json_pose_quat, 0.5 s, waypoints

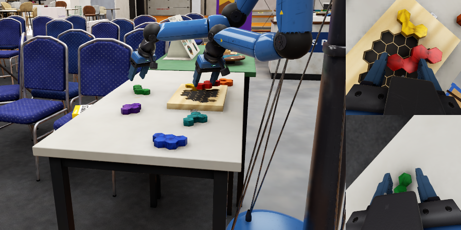R 658 -157 62, 45 -30 -84, -55 -83 0, 49. L 350 -82 69, 31 -45 -84, -83 -56 0, 62. Base. Camera 108 1252 379, 25 -92 -31, -96 -26 -1
{"right": {"position": [0.658, -0.157, 0.062], "rotation": [0.082, 0.919, -0.277, 0.270], "gripper": 0.049}, "left": {"position": [0.350, -0.082, 0.069], "rotation": [0.131, 0.848, -0.448, 0.252], "gripper": 0.062}, "base": [0.000, 0.000, 0.000]}

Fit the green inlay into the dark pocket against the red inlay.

{"right": {"position": [0.658, -0.157, 0.060]}, "left": {"position": [0.349, -0.085, 0.067], "rotation": [0.135, 0.845, -0.451, 0.253], "gripper": 0.052}}
